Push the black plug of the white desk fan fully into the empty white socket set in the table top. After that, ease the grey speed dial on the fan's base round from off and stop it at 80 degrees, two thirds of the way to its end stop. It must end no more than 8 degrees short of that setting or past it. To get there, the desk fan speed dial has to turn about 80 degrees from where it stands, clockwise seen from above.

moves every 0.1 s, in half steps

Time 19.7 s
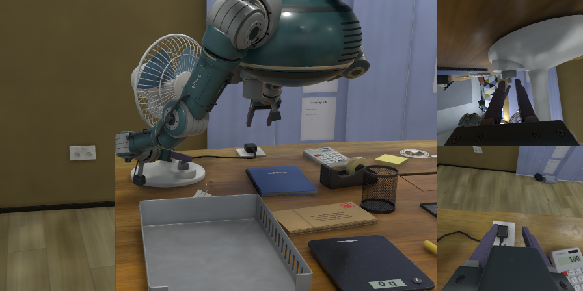C515 R531603686488573568598500518054e592548648 L477612625553537576418500557022e482565546

hold
L496500495
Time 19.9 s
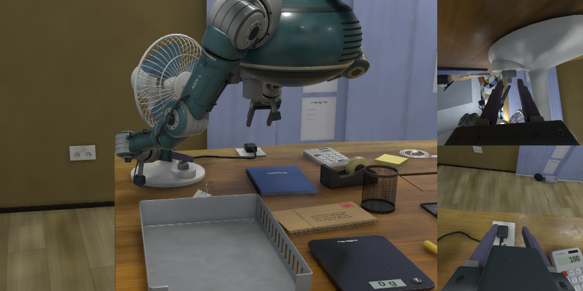C515 R531603686488573568598500518054e592548648 L477612625553537576418500557032e482565546

L487498482
L478494469499500502518
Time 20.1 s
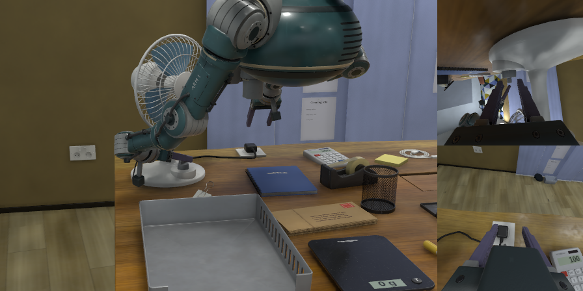C515 R531603686488573568598500518054e592548648 L476612624553537576418500557032e481565545

L474490460
L470486456496502503500
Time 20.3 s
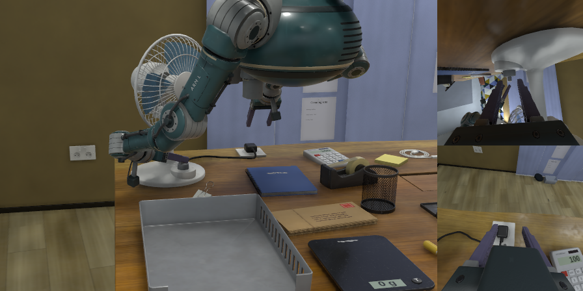C515 R531603686488573568598500518054e592548648 L473611619553538576418500557032e481566541

L466482447493506505500
L464480446492508507500
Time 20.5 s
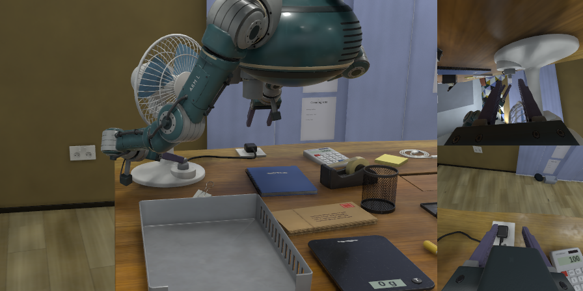C515 R531603686488573568598500518054e592548648 L469609614553540574419500558040e479566538

L471482454493506505500
L482488471496504503500
